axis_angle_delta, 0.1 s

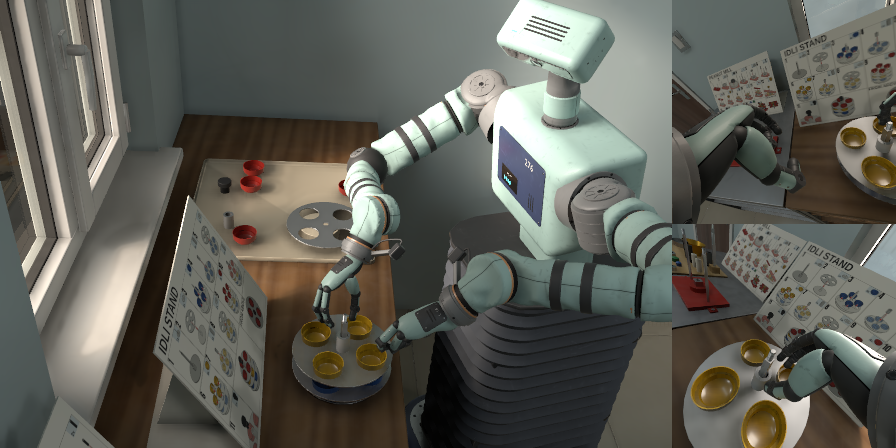R 505 128 127, -4 39 -92, 99 14 1, 32, tips 13 18 104, 18 62 105, 3 62 105. L 469 315 233, 12 -35 -93, -97 -24 -4, 26, tips 14 -13 91, 13 -66 91, 5 -36 62. Base. Camera 841 1094 1070, -25 -77 -58, -96 28 5

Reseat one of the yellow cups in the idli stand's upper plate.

right position: 0.3 -3.2 1.5; rotation: -0.45 0.77 0.46 0.1; gripper: 3.3; thumb: 0.0 -0.1 0.0; index: 0.0 0.0 0.0; middle: 0.0 0.0 0.0
left position: 0.0 -0.1 0.0; rotation: 0.98 0.21 0.01 0.1; gripper: 2.6; thumb: 0.0 0.0 0.0; index: -0.1 0.0 0.0; middle: 0.0 -0.1 -0.1
base: 0.0 0.0 0.0
